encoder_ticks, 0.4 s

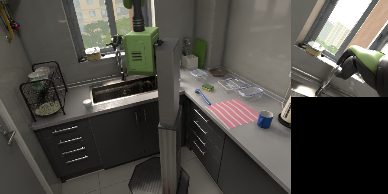R joints 6 64 122 -93 74, 482 -519 1250, 32 -44 -84, 43 -72 54, 19, tips 15 30 124, 21 64 125, 4 64 125, -13 64 121. Torso joints 880. Base. Camera -304 994 1710, 29 -81 -51, -95 -29 -8
2114,2772,3432,984,2887,19,15,30,124,21,64,125,4,64,125,-13,64,121,880,0,0,2048

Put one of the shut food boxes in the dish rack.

2114,2772,3432,985,2887,19,15,29,124,21,64,125,4,64,125,-13,64,121,880,-106,9,1932
